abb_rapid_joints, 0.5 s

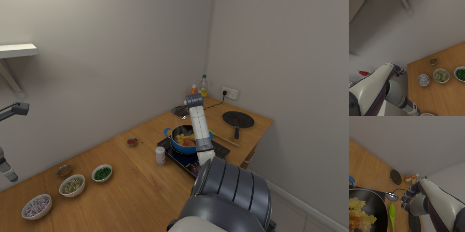R joints 7 35 56 101 3 -81 -11, 328 -768 1048, -11 -40 -91, 66 -72 23, 2, tips 15 39 125, 24 55 125, 6 55 126, -11 43 57, -22 41 52. L joints 84 0 -65 77 43 -99 63, 619 -83 1167, 0 0 -100, -100 0 0, 96, tips 15 12 123, 21 -106 124, 4 -106 125, -13 -107 122, -28 -104 102. Torso joints 766. Base. Head -63 33. Camera 91 -79 1498, 38 -75 -55, -89 -46 0
T_ROB_R: MoveAbsJ [6.6,35.2,55.6,101.1,3.2,-81.0,-11.2], vmax, fine, tool0;
T_ROB_R: g_MoveTo 1.6;
T_ROB_R: Set_thumb [14.8,38.7,124.6];
T_ROB_R: Set_index [23.8,55.4,125.2];
T_ROB_R: Set_middle [6.1,55.2,125.6];
T_ROB_R: Set_ring [-10.5,42.8,57.0];
T_ROB_R: Set_little [-21.9,41.2,51.9];
T_ROB_L: MoveAbsJ [84.4,0.5,-65.0,77.1,42.7,-98.5,63.2], vmax, fine, tool0;
T_ROB_L: g_MoveTo 96.0;
T_ROB_L: Set_thumb [15.1,12.0,123.1];
T_ROB_L: Set_index [21.1,-105.7,124.2];
T_ROB_L: Set_middle [4.0,-106.2,125.3];
T_ROB_L: Set_ring [-12.5,-106.9,121.6];
T_ROB_L: Set_little [-28.1,-104.4,102.2];
Set_torso [765.8];
Set_base [0.0,0.0,0.0];
Set_head [-62.9,33.1];

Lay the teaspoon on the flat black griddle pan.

T_ROB_R: MoveAbsJ [15.1,38.7,62.8,90.2,11.3,-83.3,-7.9], vmax, fine, tool0;
T_ROB_R: g_MoveTo 0.0;
T_ROB_R: Set_thumb [14.8,48.3,121.6];
T_ROB_R: Set_index [23.1,51.7,123.7];
T_ROB_R: Set_middle [5.5,49.6,122.7];
T_ROB_R: Set_ring [-10.7,43.0,56.8];
T_ROB_R: Set_little [-21.4,40.8,52.2];
Set_base [0.1,0.0,0.0];
